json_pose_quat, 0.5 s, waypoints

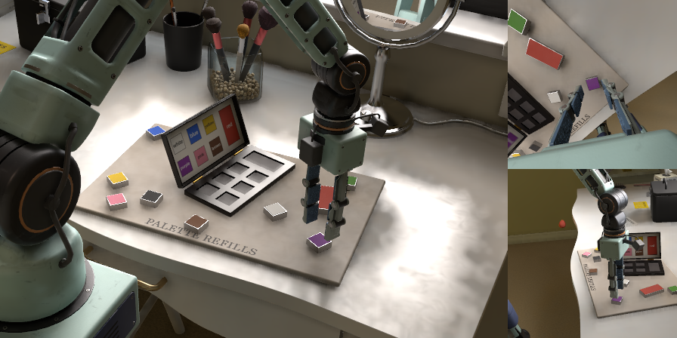R 494 -215 66, 0 0 -100, -52 -86 0, 44. Base. Camera -464 -467 812, 77 31 -55, 39 -92 5
{"arm": {"position": [0.494, -0.215, 0.066], "rotation": [0.000, 0.963, -0.269, -0.001], "gripper": 0.044}, "base": [0.000, 0.000, 0.000]}

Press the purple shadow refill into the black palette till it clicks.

{"arm": {"position": [0.494, -0.215, 0.054], "rotation": [0.000, 0.962, -0.273, -0.002]}}
